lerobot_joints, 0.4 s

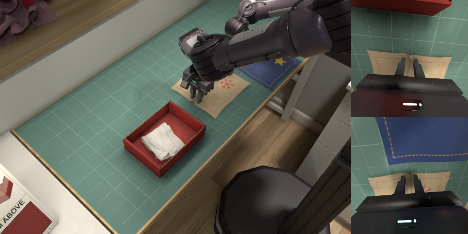R joints 26 14 -43 56 -53 -54 -6, 459 -118 13, 0 0 -100, -100 -1 0, 21. L joints 48 13 -88 51 -56 -26 29, 457 86 13, 0 0 -100, 100 0 0, 21. Torso joints 922. Base. Camera -25 783 979, 39 -47 -79, -74 -67 3
{"right_j1.pos": 26.1, "right_j2.pos": 14.1, "right_j3.pos": -43.4, "right_j4.pos": 55.5, "right_j5.pos": -52.5, "right_j6.pos": -54.4, "right_j7.pos": -6.2, "right_grip.pos": 19, "left_j1.pos": 47.8, "left_j2.pos": 13.2, "left_j3.pos": -87.6, "left_j4.pos": 51.2, "left_j5.pos": -56.0, "left_j6.pos": -25.8, "left_j7.pos": 29.4, "left_grip.pos": 19, "t1.pos": 921.6, "forward.pos": 0.0, "left.pos": 0.0, "turn_left.pos": 0.0}

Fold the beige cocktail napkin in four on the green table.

{"right_j1.pos": 25.9, "right_j2.pos": 14.1, "right_j3.pos": -43.8, "right_j4.pos": 55.2, "right_j5.pos": -51.9, "right_j6.pos": -54.0, "right_j7.pos": -6.5, "right_grip.pos": 10, "left_j1.pos": 47.5, "left_j2.pos": 13.1, "left_j3.pos": -87.8, "left_j4.pos": 50.9, "left_j5.pos": -55.6, "left_j6.pos": -25.7, "left_j7.pos": 29.2, "left_grip.pos": 10, "t1.pos": 921.0, "forward.pos": 0.0, "left.pos": -0.1, "turn_left.pos": 0.0}
